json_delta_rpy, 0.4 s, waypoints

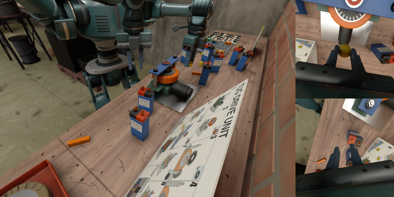R 383 -57 1083, 0 0 -100, 54 84 0, 27. L 440 189 1052, 0 -1 -100, -24 97 -1, 31. Base. Camera 789 -303 1315, -62 46 -64, 59 80 1

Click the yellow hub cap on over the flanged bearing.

{"left": {"position": {"x": -81.9, "y": -25.3, "z": 23.1}, "rotation": {"roll": -0.1, "pitch": 0.4, "yaw": 0.0}, "grip": 0.00}}
